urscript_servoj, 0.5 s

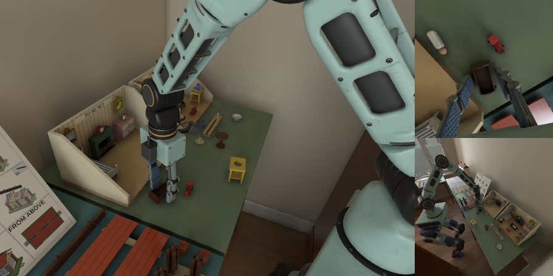R joints -34 40 -26 110 28 36 -99, 484 107 28, 0 0 -100, -100 0 0, 52. Torso joints 320. Base. Camera 103 436 557, 50 -65 -58, -74 -66 10
servoj([-0.5912, 0.6989, -0.4488, 1.9118, 0.4833, 0.6357, -1.7319])
rq_move(159)
set_torso([0.320])
set_base([0.000, 0.000, 0.0000])

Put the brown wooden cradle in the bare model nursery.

rq_move(203)
